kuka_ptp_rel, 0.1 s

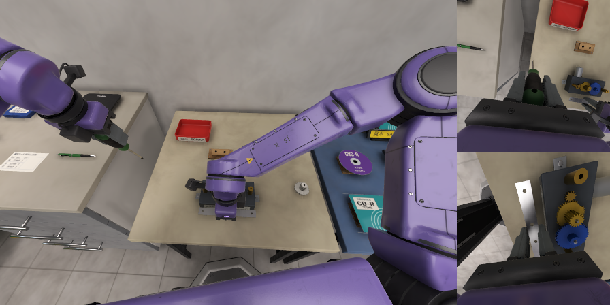R joints 125 21 63 131 89 71 -1, 298 -32 66, 0 -1 -100, 98 -20 0, 21. L joints 153 60 51 119 83 94 11, 460 235 254, 30 -6 -95, -20 -98 0, 35. Torso joints 666. Base. Head -8 52. Camera 125 -11 574, 61 -9 -79, -15 -99 0

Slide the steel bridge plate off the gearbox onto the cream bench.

R: PTP_REL {A1 -0.98, A2 -1.05, A3 -0.89, A4 0.04, A5 -1.45, A6 -1.18, A7 1.84}
R: GRIP(0.1)
L: PTP_REL {A1 -0.06, A2 -0.06, A3 0.01, A4 -0.06, A5 0.02, A6 -0.04, A7 0.01}
L: GRIP(25.5)
